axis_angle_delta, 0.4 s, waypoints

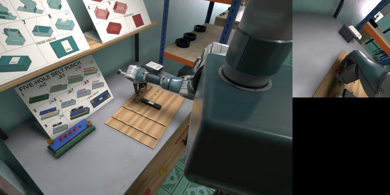R 426 -562 37, 0 0 -100, -10 -99 0, 13, tips 15 27 125, 15 67 126, 6 43 74, -10 40 66, -21 39 59. Base. Camera 141 264 736, 20 -73 -66, -96 -29 3

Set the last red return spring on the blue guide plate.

position: 0.0 0.1 -0.8; rotation: -0.37 -0.85 0.37 0.1; gripper: 1.3; thumb: 0.0 0.0 0.0; index: 0.0 0.0 0.0; middle: 0.0 0.0 -0.1; ring: 0.0 0.0 0.0; little: 0.0 0.0 0.0
base: 0.0 0.0 0.0
